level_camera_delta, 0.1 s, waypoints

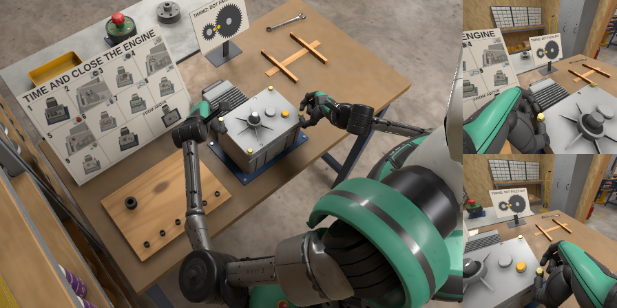R 198 919 657, -56 82 7, 13 0 99, 11, tips 17 29 106, 18 66 108, 6 43 74, -10 40 66, -21 39 59. L -24 921 639, 51 83 23, 41 0 -91, 11, tips 17 -28 106, 18 -66 108, 6 -44 74, -10 -40 66, -21 -39 60. Base. Camera 1926, 0 87 50, 100 0 0

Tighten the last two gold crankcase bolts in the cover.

R499500500499452500501t500500500i500501499m500501499r500501500l500500500 L502499501501450499500t500500500i500499499m500500500r500500500l500500500 B500500500
